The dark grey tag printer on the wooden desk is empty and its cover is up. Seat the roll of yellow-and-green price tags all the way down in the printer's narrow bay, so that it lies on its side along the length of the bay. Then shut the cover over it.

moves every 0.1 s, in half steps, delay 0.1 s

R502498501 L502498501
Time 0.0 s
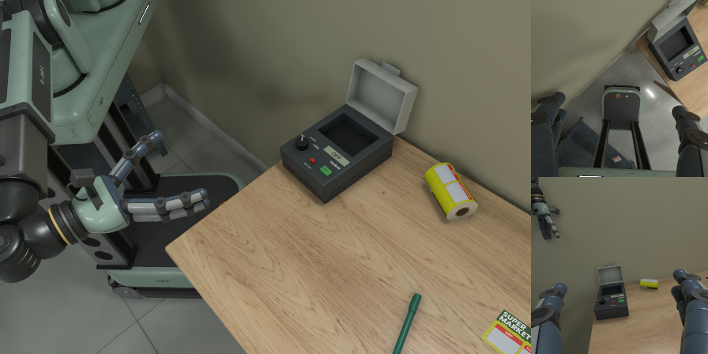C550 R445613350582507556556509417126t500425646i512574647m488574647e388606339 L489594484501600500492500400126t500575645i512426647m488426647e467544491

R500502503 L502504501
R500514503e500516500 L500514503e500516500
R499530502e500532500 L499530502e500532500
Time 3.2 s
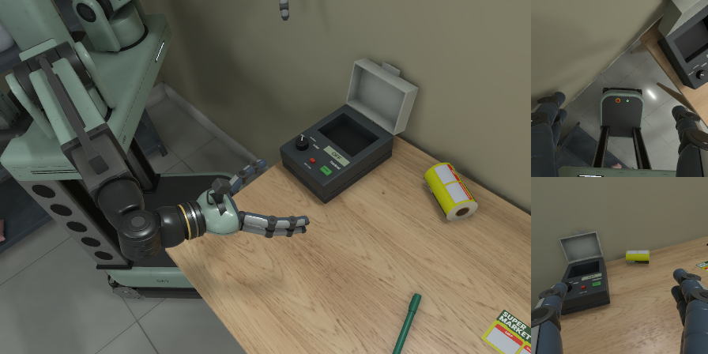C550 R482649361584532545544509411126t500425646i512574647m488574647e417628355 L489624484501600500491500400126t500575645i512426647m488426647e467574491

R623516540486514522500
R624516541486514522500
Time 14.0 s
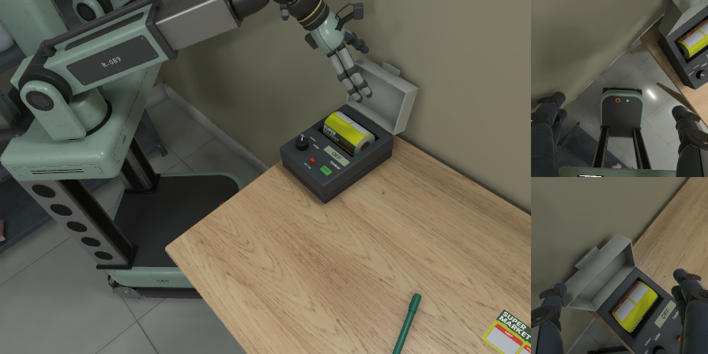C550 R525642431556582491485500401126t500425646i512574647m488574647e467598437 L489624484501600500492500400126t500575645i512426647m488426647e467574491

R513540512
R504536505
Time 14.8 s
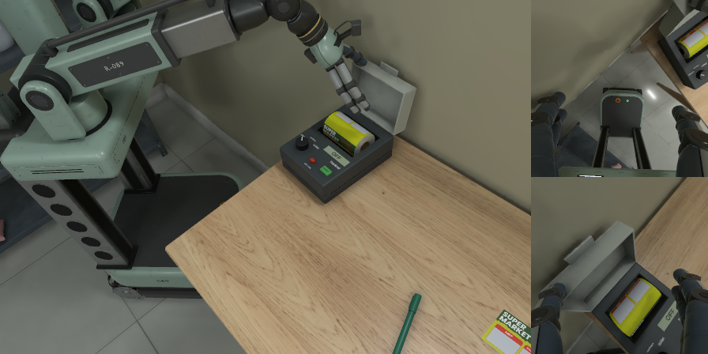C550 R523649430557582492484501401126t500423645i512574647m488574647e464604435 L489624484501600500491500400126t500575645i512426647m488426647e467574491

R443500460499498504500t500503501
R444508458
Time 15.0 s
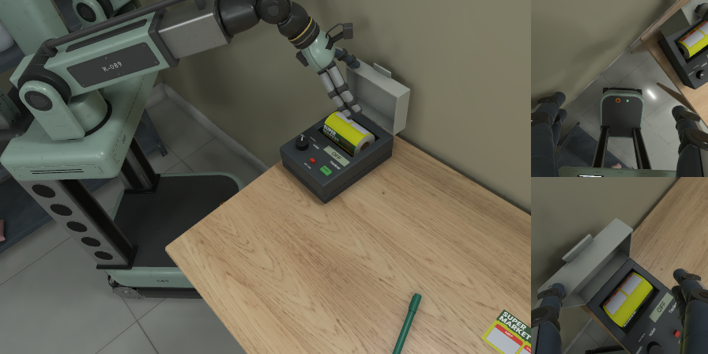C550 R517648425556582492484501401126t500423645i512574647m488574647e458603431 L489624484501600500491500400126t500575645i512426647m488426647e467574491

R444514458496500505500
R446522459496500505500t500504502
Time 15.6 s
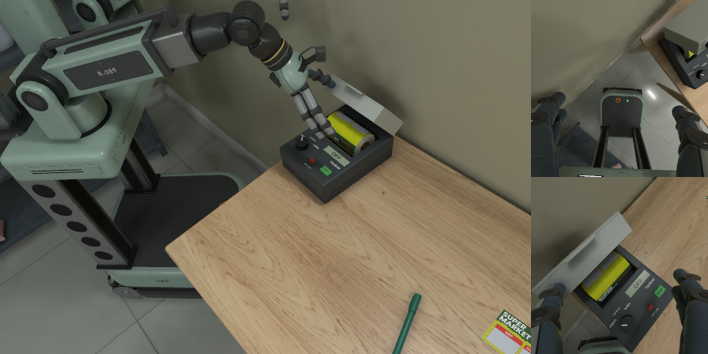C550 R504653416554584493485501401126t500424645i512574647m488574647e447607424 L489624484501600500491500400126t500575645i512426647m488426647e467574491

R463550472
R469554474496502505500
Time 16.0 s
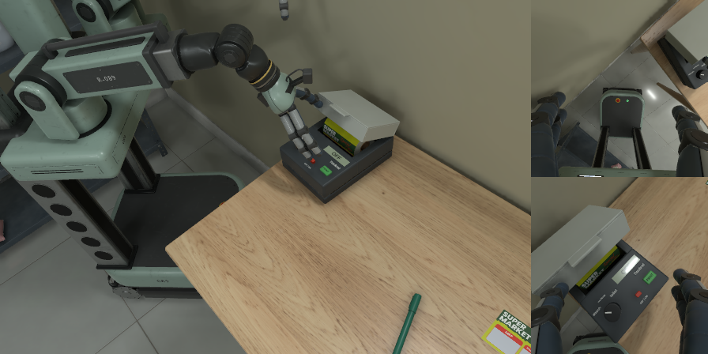C550 R496662410553585493486501401126t500428646i512574647m488574647e440614420 L489624484501600500491500400126t500575645i512426647m488426647e467574491

R487548488t500499500
R490540490
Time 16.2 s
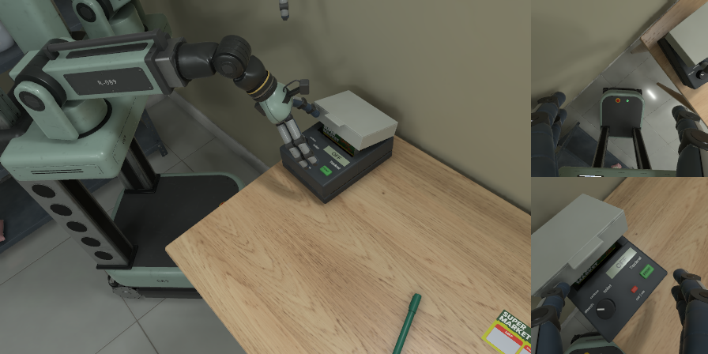C550 R495665409552585493486501401126t500428646i512574647m488574647e439616419 L489624484501600500491500400126t500575645i512426647m488426647e467574491

R494528495t500498500
Rt500497499
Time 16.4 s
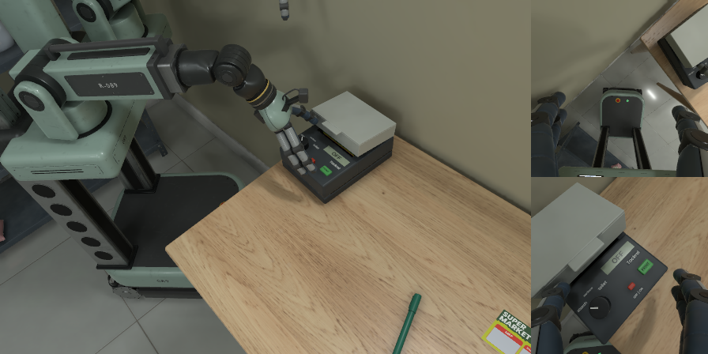C550 R494669408551585493485501401126t500428647i512574647m488574647e438619419 L489624484501600500492500400126t500575645i512426647m488426647e467574491

Rt500496499
Rt500496498
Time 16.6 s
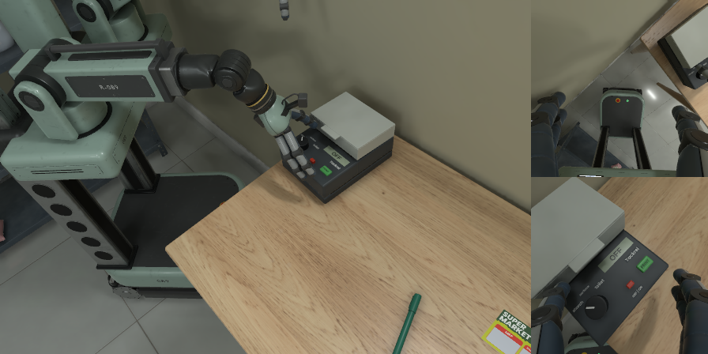C550 R494671408551585493485500401126t500428647i512574647m488574647e438620419 L489624484501600500491500400126t500575645i512426647m488426647e467574491

Rt500496498
R500494503t500495498
R491478496t500495498
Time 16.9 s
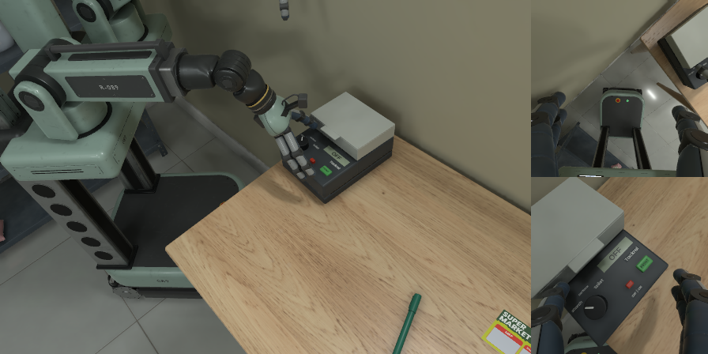C550 R493671408551585492485500401126t500427646i512574647m488574647e438620419 L489624484501600500491500400126t500575645i512426647m488426647e467574491

R483458490
R482434487t500496498
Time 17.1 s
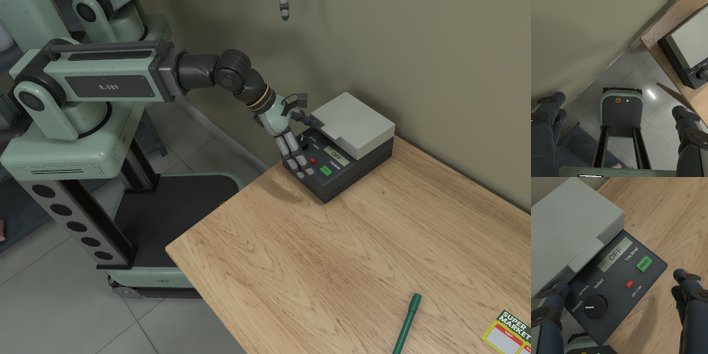C550 R493669407551586492485500401126t500425646i512574647m488574647e437618418 L489624484501600500491500400126t500575645i512426647m488426647e467574491

R488414486t500500499
R499402484500500497500t500502501
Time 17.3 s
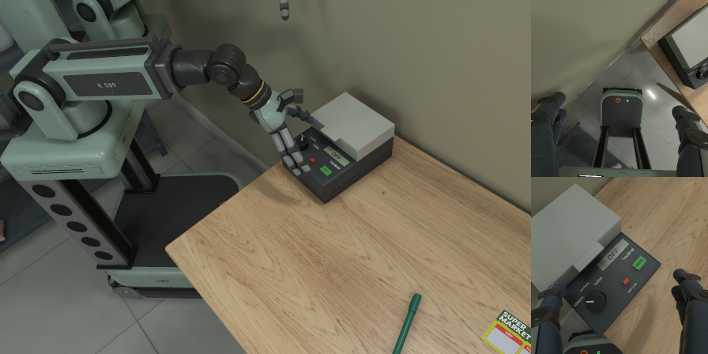C550 R491665406551585492485500401126t500423645i512574647m488574647e436616418 L489624484501600500492500400126t500575645i512426647m488426647e467574491

R506398482499500494500
R509410484499500492500
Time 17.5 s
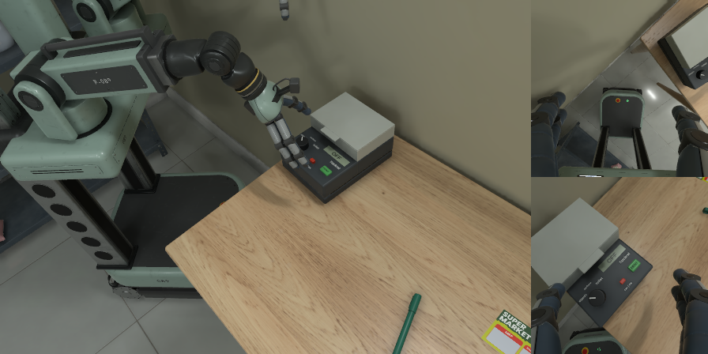C550 R491655405552585492485500401126t500424645i512574647m488574647e436607416 L489624484501600500492500400126t500575645i512426647m488426647e467574491

R508428486
R506456492
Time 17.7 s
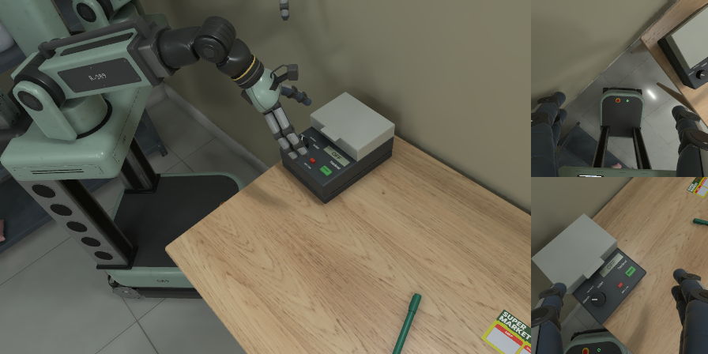C550 R492649404554584492485500401126t500424645i512574647m488574647e436604416 L489624484501600500491500400126t500575645i512426647m488426647e467574491

hold
hold
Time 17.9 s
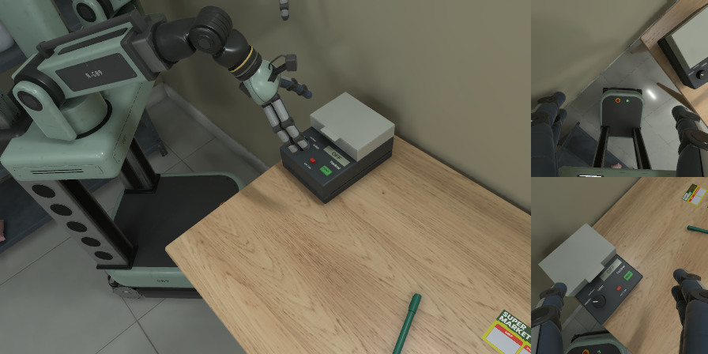C550 R492644403555583492485500401126t500425646i512574647m488574647e436600415 L489624484501600500491500400126t500575645i512426647m488426647e467574491

R500498500
hold
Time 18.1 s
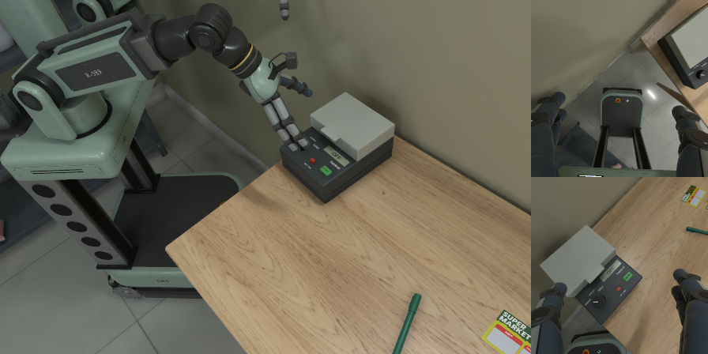C550 R492643403555583492485500401126t500425646i512574647m488574647e436600415 L489624484501600500491500400126t500575645i512426647m488426647e467574491

hold
hold
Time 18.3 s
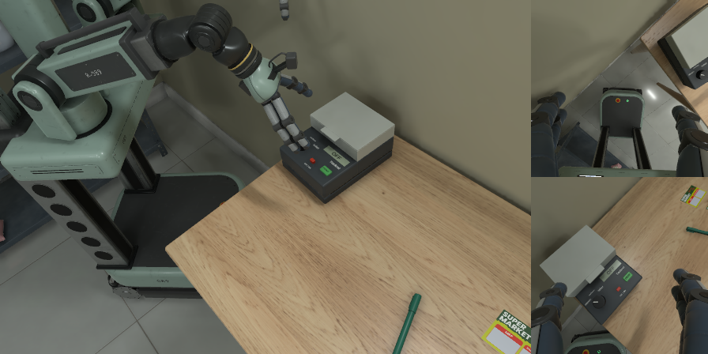C550 R492643402555583492485500401126t500425646i512574647m488574647e436600415 L489624484501600500491500400126t500575645i512426647m488426647e467574491

hold
hold
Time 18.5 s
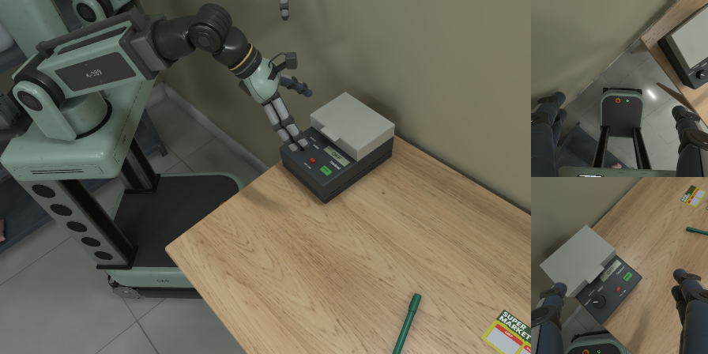C550 R492643402555583492485500401126t500425646i512574647m488574647e436600415 L489624484501600500491500400126t500575645i512426647m488426647e467574491

hold
hold
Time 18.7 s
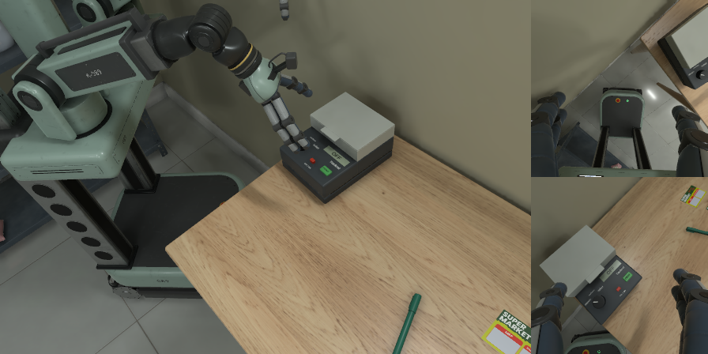C550 R492643402555583492485500401126t500425646i512574647m488574647e436600415 L489624484501600500491500400126t500575645i512426647m488426647e467574491

done
